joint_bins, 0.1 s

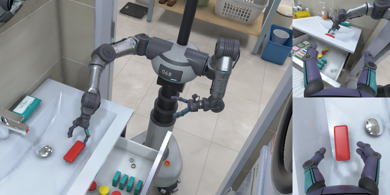R joints 105 28 46 59 101 38 -52, 535 -244 860, 55 -5 -84, -9 -100 0, 58, tips 0 -36 96, 8 34 97, -8 34 97. L joints 152 3 -13 134 -84 79 113, 308 80 1000, 37 -90 -22, -92 -39 7, 83, tips 0 50 96, 8 -49 97, -8 -49 97. Torso joints 258. Camera 1209 181 1881, -70 -17 -69, -35 93 13

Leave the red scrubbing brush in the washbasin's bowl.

143 134 126 144 126 135 134 194 128 127 128 128 131 128 128 131 128 128 128 128 128 128 128 128 255 128 128 128 128 128 128 128 128 128 128
